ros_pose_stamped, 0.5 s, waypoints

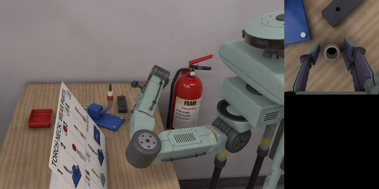R 449 -358 28, 21 -34 -92, -85 -53 0, 50. Base. Camera 904 709 863, -35 -77 -54, -93 38 6
pose: {position: {x: 0.4488, y: -0.3576, z: 0.0280}, orientation: {x: 0.857, y: -0.472, z: 0.178, w: 0.100}}
gripper: {position: 0.0504}
base: {forward: 0.0000, left: 0.0000, turn_left: 0.000}

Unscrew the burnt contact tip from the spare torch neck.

pose: {position: {x: 0.4491, y: -0.3574, z: 0.1000}, orientation: {x: 0.855, y: -0.481, z: 0.167, w: 0.095}}
gripper: {position: 0.0463}
base: {forward: -0.0001, left: 0.0000, turn_left: 0.000}
